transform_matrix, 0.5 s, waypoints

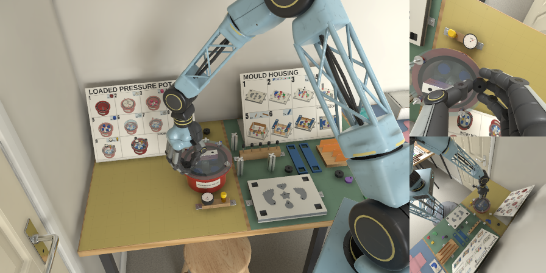R 681 -150 141, 0 0 -100, 53 85 0, 24, tips 0 -20 175, 30 11 175, 0 27 179, -30 10 174. Camera 137 536 974, 43 -64 -64, -85 -53 -4
matrix: -0.848 0.530 0.000 0.681 0.530 0.848 0.004 -0.150 0.002 0.003 -1.000 0.141; gripper: 0.024; thumb: 0.000 -0.020 0.175; index: 0.030 0.011 0.175; middle: 0.000 0.027 0.179; ring: -0.030 0.010 0.174

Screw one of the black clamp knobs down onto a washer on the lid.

matrix: 0.030 1.000 -0.004 0.680 1.000 -0.030 0.003 -0.145 0.003 -0.004 -1.000 0.142; gripper: 0.009; thumb: 0.000 0.000 0.166; index: 0.030 0.009 0.175; middle: 0.000 0.007 0.173; ring: -0.030 0.008 0.174
